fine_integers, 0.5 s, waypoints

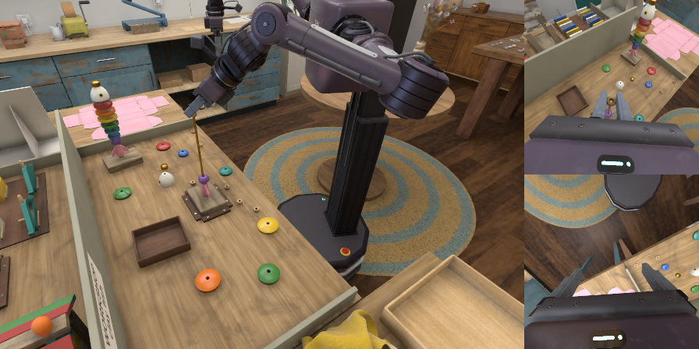R 461 -220 308, 1 -1 -100, -1 100 -1, 110. L 526 339 311, 66 -24 -71, -34 -94 0, 16. Camera 434 1018 626, -10 -78 -61, -99 12 0
46051,-22026,30831,-89,31362,-83,11000,52598,33865,31133,27403,-4815,11361,1616

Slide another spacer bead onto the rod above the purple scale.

46014,-22030,30841,-80,31363,-91,11000,52502,33769,18666,27400,-4821,11347,1221
